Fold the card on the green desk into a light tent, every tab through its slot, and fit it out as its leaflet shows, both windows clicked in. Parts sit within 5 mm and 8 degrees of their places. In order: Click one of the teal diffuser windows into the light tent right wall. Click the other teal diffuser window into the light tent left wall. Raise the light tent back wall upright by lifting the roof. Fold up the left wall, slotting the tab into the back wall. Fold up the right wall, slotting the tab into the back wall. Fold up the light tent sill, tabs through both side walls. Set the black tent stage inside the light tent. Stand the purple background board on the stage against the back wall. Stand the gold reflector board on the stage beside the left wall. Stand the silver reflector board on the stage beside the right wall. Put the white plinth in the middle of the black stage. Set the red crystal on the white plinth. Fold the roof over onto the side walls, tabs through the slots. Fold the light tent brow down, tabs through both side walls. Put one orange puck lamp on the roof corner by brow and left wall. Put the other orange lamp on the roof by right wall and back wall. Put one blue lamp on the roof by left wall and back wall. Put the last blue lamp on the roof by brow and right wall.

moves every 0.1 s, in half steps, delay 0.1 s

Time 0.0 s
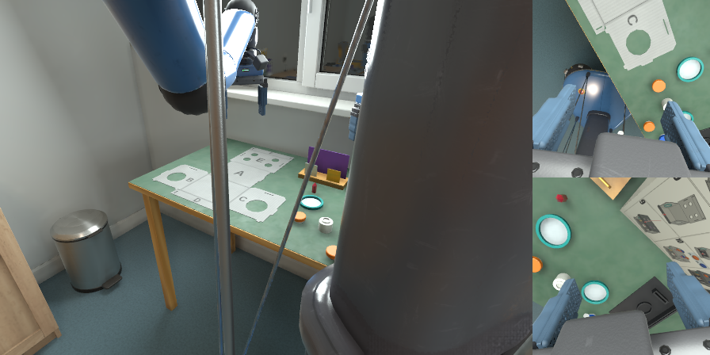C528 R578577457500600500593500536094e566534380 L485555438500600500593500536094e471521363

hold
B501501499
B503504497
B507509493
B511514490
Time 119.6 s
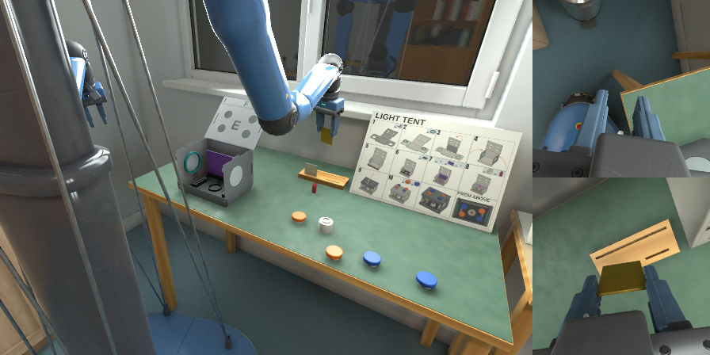C528 R553581499512597522565509425048e506550421 L358578486494595530583488554030e376563401

R442416539524528504500
R435418535523526505500
R428424530523526508500
R421428526523526514500
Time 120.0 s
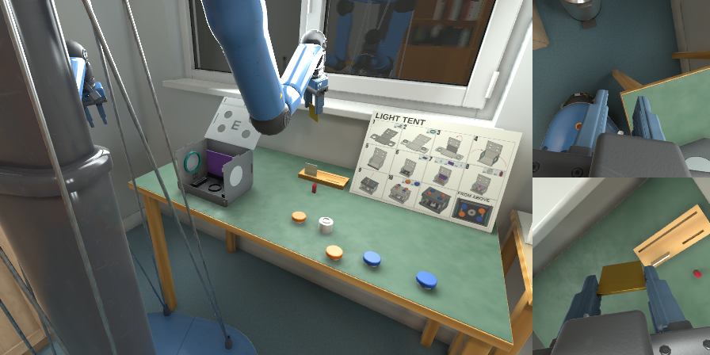C528 R541565506514593534550523417048e502550423 L358578486494595530583488554030e376563401

R414436519520526517500
R408444511520524520500
R402454502517524522500
R400464497513524527500
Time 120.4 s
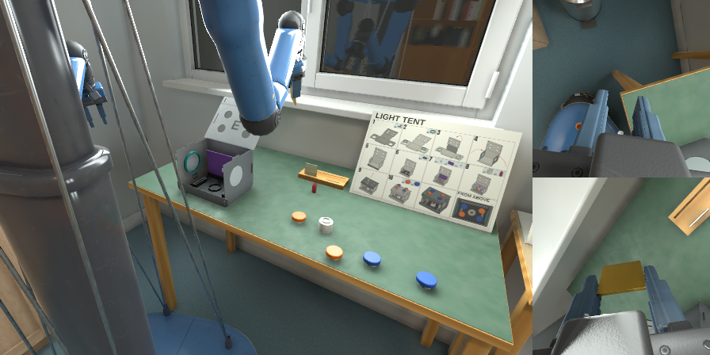C528 R521552509511588546529542414048e496551424 L358578486494595530583488554030e376563401

R397478488510522530500
R397490480507520530500
R398504473502520530500
R399518466498520531500
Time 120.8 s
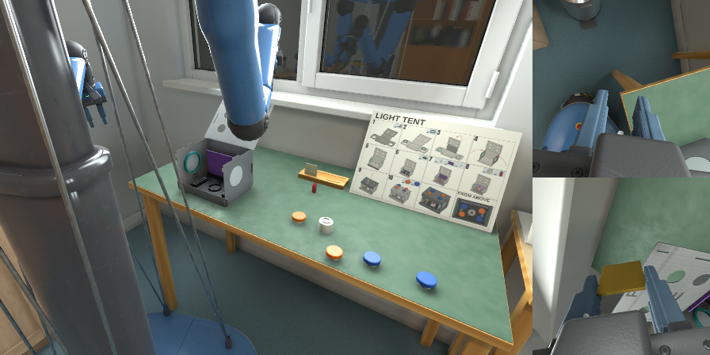C528 R499548506501586552504551414048e489554421 L358578486494595530583488554030e376563401

R403532459493518533500
R409544456490518533500
R415554453486516531500
R420560450482516530500
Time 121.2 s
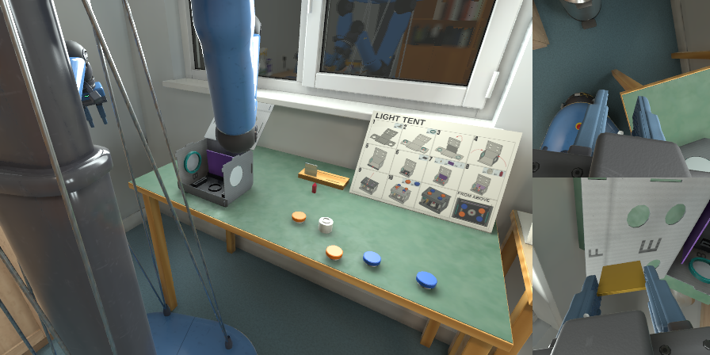C528 R478556497487587548479545413048e483558412 L358578486494595530583488554030e376563401

R427566448481516529500
R433572448479516527500
R439576448476516524500
R444576448475516520500
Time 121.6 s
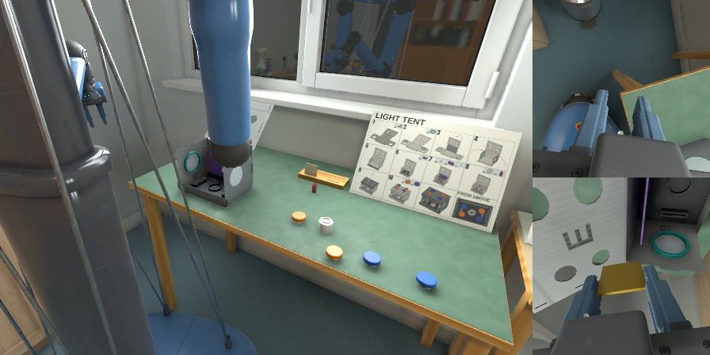C528 R462571485474590536461525411048e480562399 L358578486494595530583488554030e376563401

R447580451475516520500
R453582457476514519500
R467584473485510513500
R480584489493504507500
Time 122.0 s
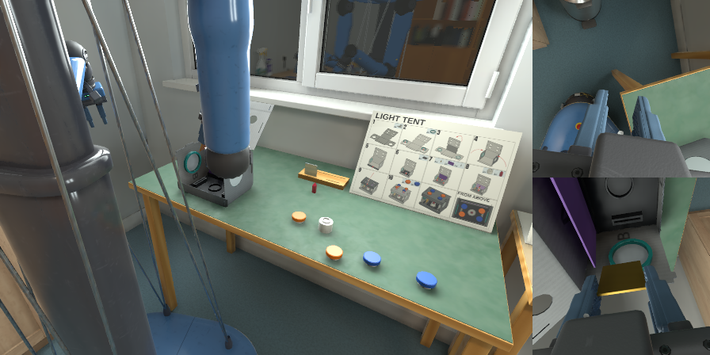C528 R451589476465591523449502414048e480563388 L358578486494595530583488554030e376563401

R490586499
R494582503
R497570503
R499552501501502499500
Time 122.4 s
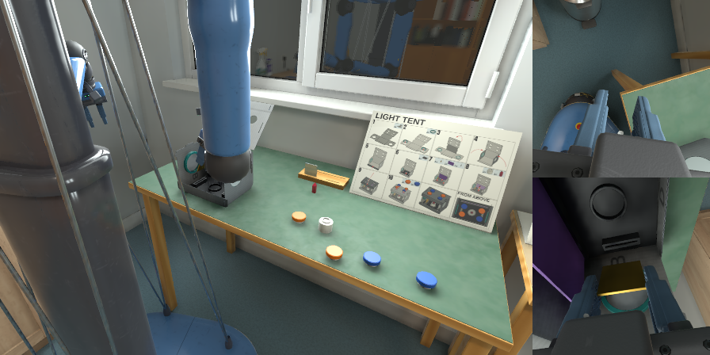C528 R448608475463590521448499414048e481563384 L358578486494595530583488554030e376563401

R499526501
hold
hold
hold
hold
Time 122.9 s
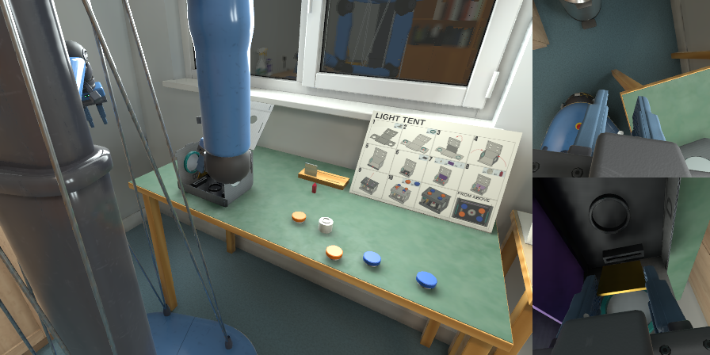C528 R448613475464591522447500415048e481563383 L358578486494595530583488554030e376563401

hold
R489510503500498500500
R480520506500496500500
R484518504501496501500
R493514501
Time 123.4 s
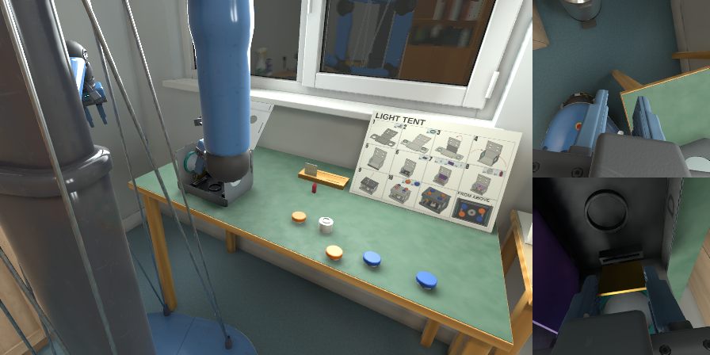C528 R446615476463591522449500414048e480563385 L358578486494595530583488554030e375563401

R499512499
R501510499
R503506500499500499500
R501502499496500496500
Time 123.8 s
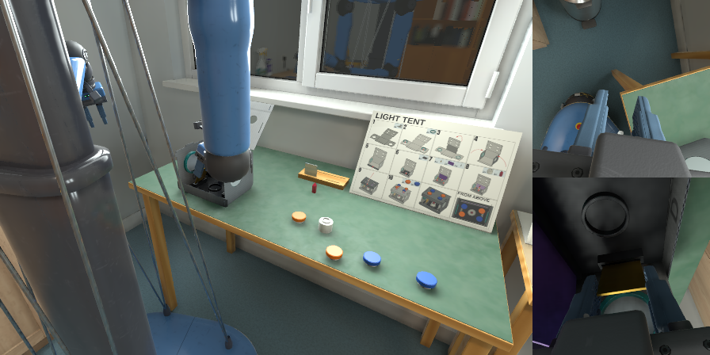C528 R445618476463590522450500414048e480563385 L358578486494595530583488554030e376563401

R499498501493500487500
R494498503488500480500
R492500506486500475500
R489502506483500472500
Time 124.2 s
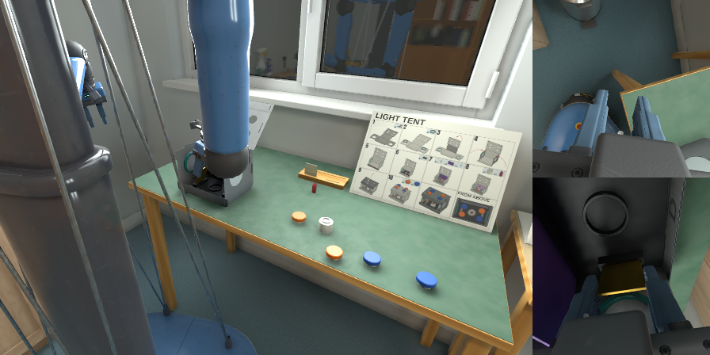C528 R445618477473595515449500414048e479563389 L358578486494595530583488554030e376563401

R490500504486500478500
R493498504490500485500
R497500503494500492500
R500500500
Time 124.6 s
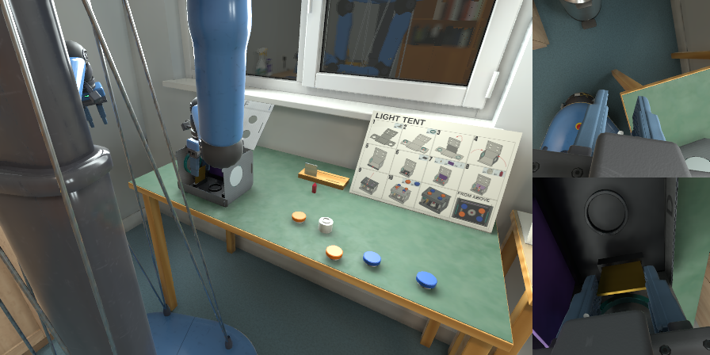C528 R443618478489599506449499414048e475561399 L358578486494595530583488554030e376563401

hold
hold
R499502501497500494500
R494506503493500487500
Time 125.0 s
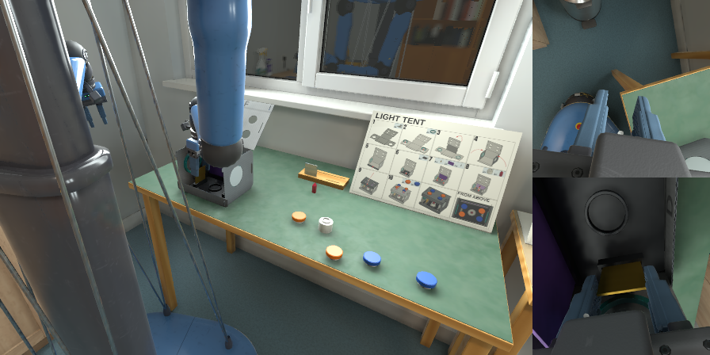C528 R443618478489599506449499414048e475561399 L358578486494595530583488554030e376563401

R493508504491500486500
R493508504493500487517
hold
hold
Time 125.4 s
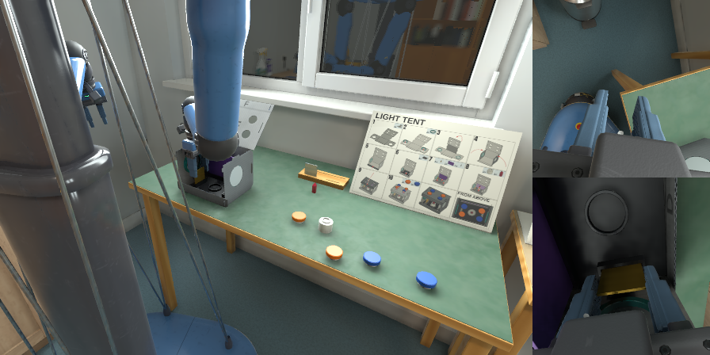C528 R441620479499600500449499414050e472560404 L358578486494595530583488554030e376563401

R501500499500500500500
hold
hold
hold
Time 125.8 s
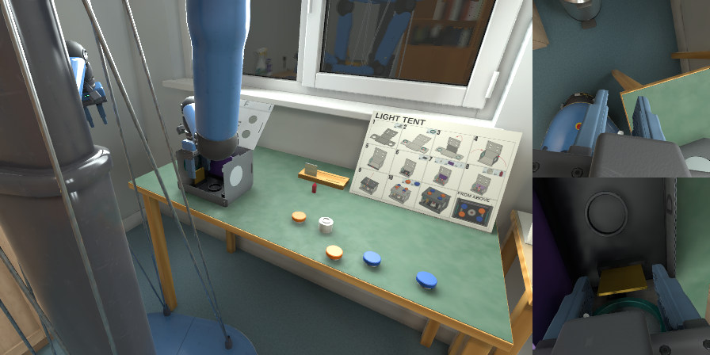C528 R442620478499600500449499414065e472560404 L358578486494595530583488554030e376563401

hold
R500476500
R501450501501498501503
R513426507508490500500
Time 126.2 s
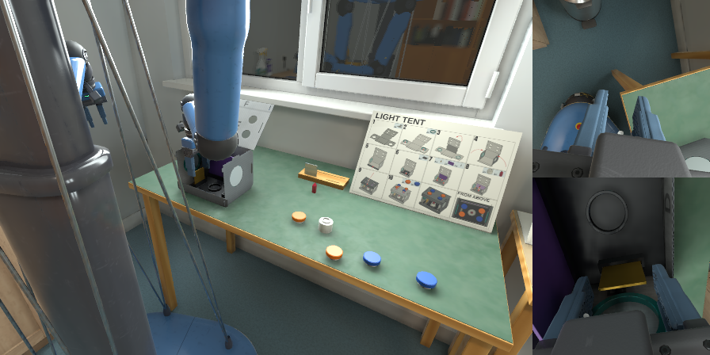C528 R441616479499600500450500414065e472560404 L358578486494595530583488554030e376563401

R524410515516484498500
R534402522520478497500
R538402526521474496500
R543404531521474496500
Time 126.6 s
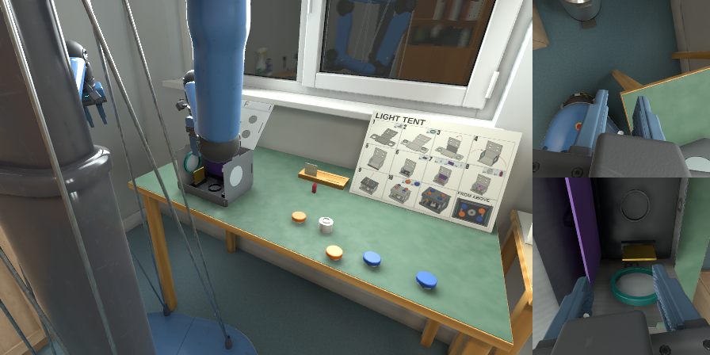C528 R447597483499599513462511408065e473560403 L358578486494595530583488554030e376563401

R547406535523476494500
R553408538521478490500
R557412542520478488500
R563418545518478487500
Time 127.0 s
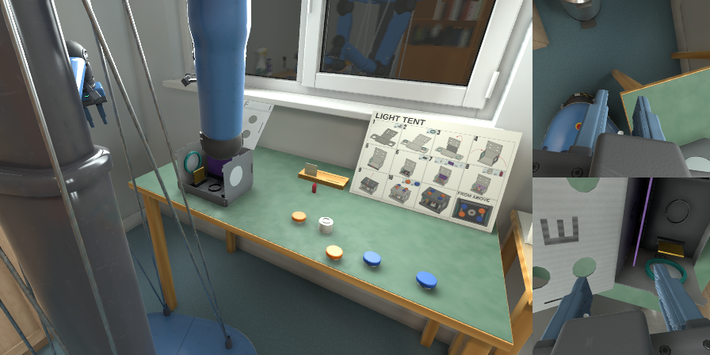C528 R458576490501596529480528406068e475560405 L358578486494595530583488554030e376563401

R568426545517478483500
R574432544515478481500
R583440544512478479500
R591454541508478477500
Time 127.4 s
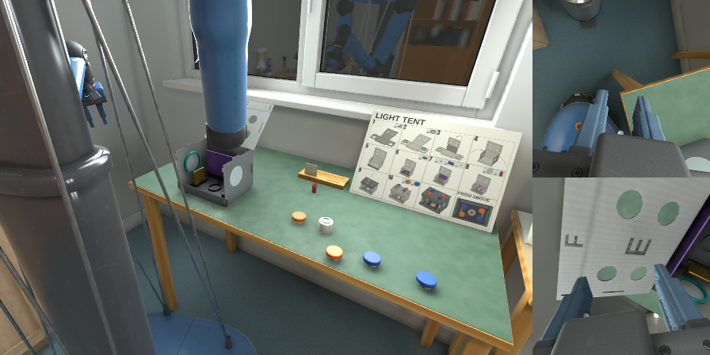C528 R474560500506591541501541409068e477557414 L358578486494595530583488554030e375563401

R597468539504476476500
R602482533500474475500
R604498526494474475500
R602518516488474477500
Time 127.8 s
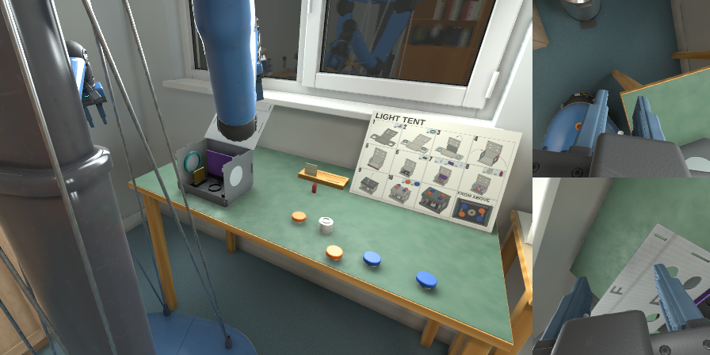C528 R496554508514589544525540412068e483554421 L358578486494595530583488554030e376563401

R599534507486474480500
R593548499481472482500
R586558492481472485500
R578570484479472490500
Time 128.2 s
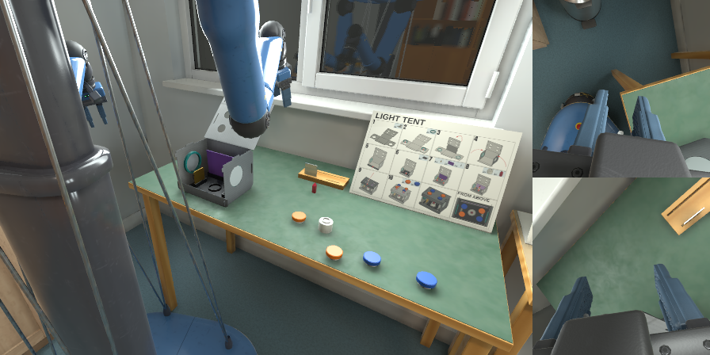C528 R519564509519592535551522417068e492553423 L358578486494595530583488554030e376563401

R568578477476472493500
R561584472475472497500
R553588468476474502500
R545590466477474506500
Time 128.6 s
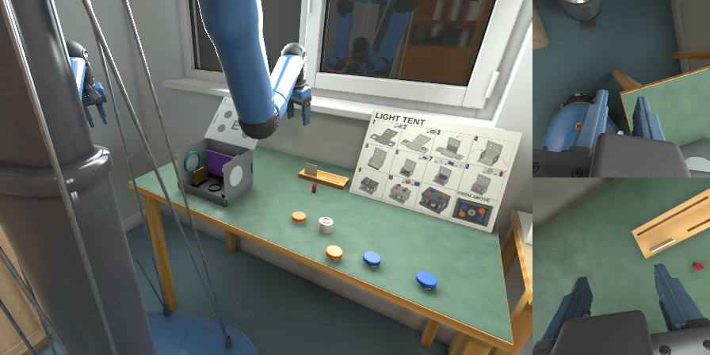C528 R533583503514597521568506427068e497553421 L358578486494595530583488554030e375563401

R538590461477472509500
R531590460477474512500
R526588462477476512500
R519570469483480509500
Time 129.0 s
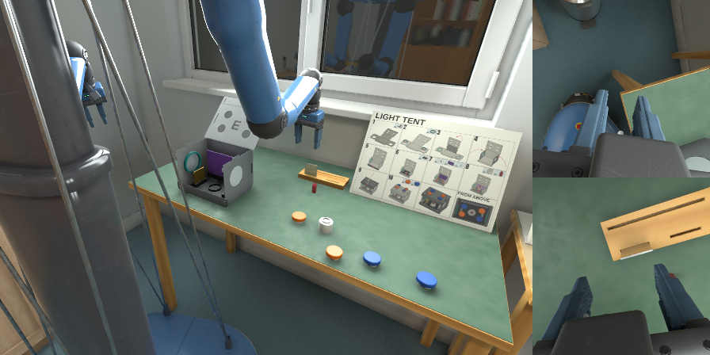C528 R541603495503600505581501442068e502551421 L358578486494595530583488554030e376563401

R514546477489486506500
R507522490494494503500
R501506496
R499500499500500500500
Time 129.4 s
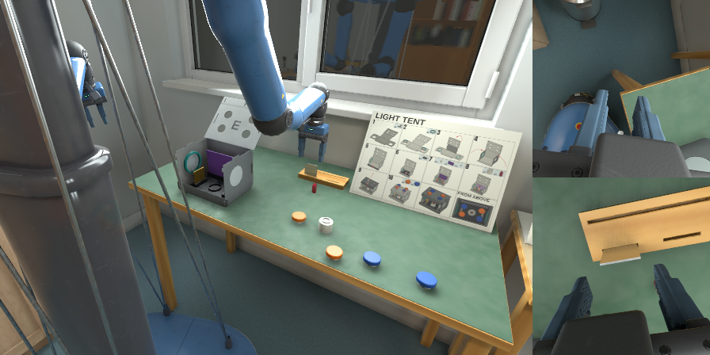C528 R542610492500600500585500447068e504550422 L358578486494595530583488554030e376563401

hold
R501502501
R506516506
R510530513
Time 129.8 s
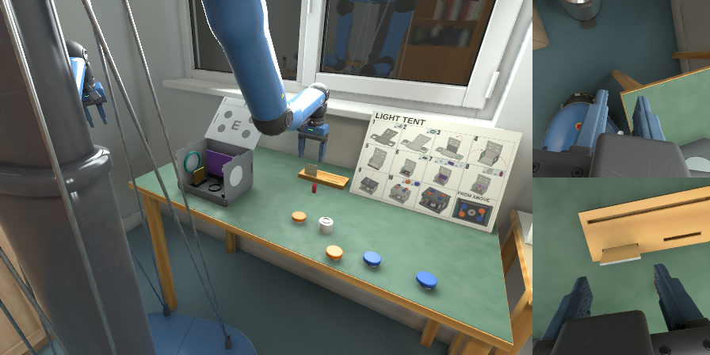C528 R543611492500600500585500447068e504550422 L358578486494595530583488554030e375563401

R509534511
R506532508
R503530503499498499500
R500524500
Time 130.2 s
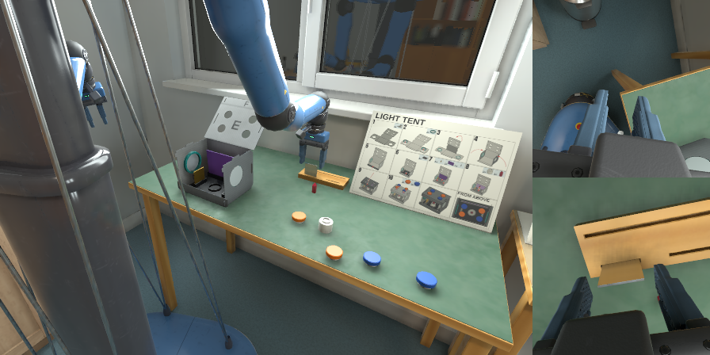C528 R544619494500600499585500447068e506548426 L358578486494595530583488554030e376563401

R500514500
hold
R500498500
R499498499501500501460
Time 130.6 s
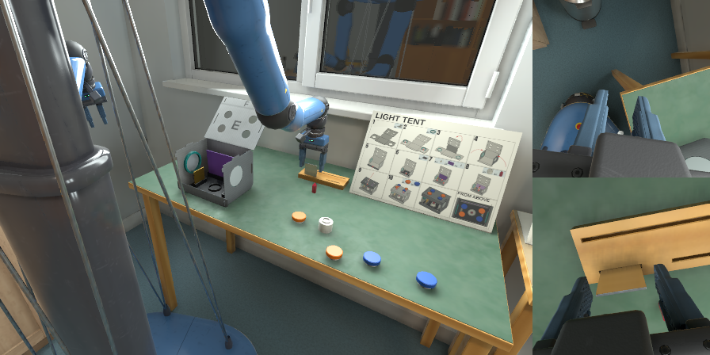C528 R544621494500600499585499448068e506548426 L358578486494595530583488554030e376563401

R499500499501500501460
R500500500500500500460
hold
hold
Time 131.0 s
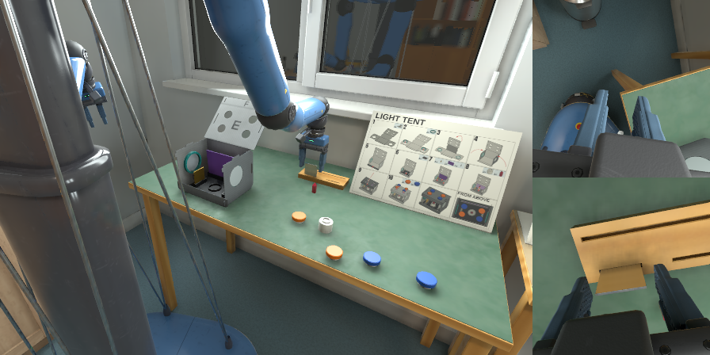C528 R544621494500600500585500448063e506548426 L358578486494595530583488554030e376563401

R500500500500500500460
R500500500500500500490
R500500500500500500490
R500500500500500500490
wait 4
R500478500
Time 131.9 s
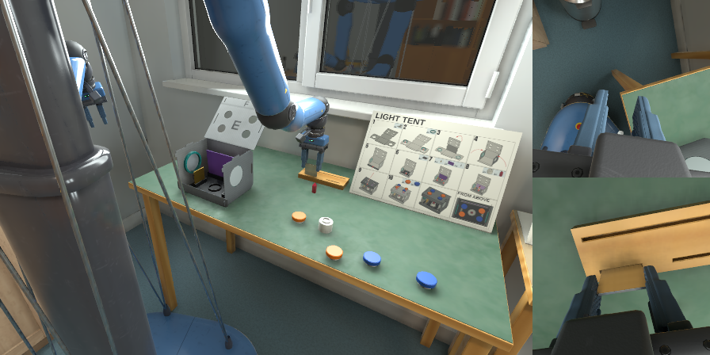C528 R544621494500600500585500448048e506548426 L358578486494595530583488554030e376563401

R500454500
R500432500
R500420500
R499430499
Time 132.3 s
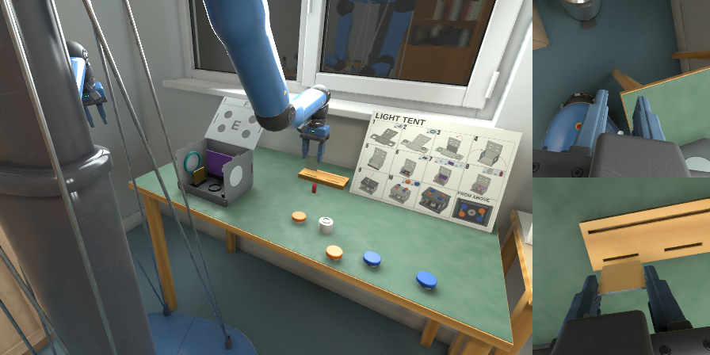C528 R544607494500600500585500448048e505549425 L358578486494595530583488554030e376563401

R499450499
R500474500
hold
R501498499
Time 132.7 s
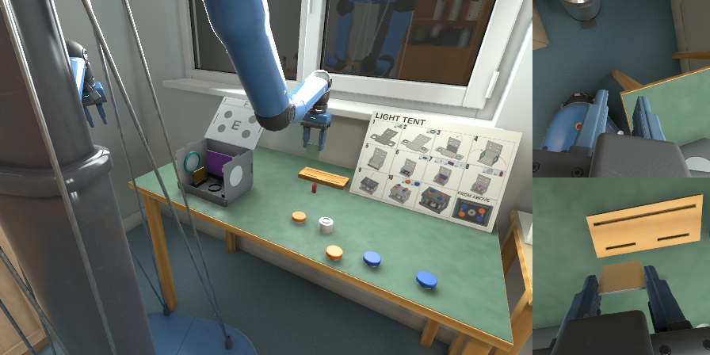C528 R544600494500600500585500448048e505548425 L358578486494595530583488554030e376563401

hold
hold
R500492500e499492499 L500490500e500492500
R500476500e499476499 L500476500e500476500
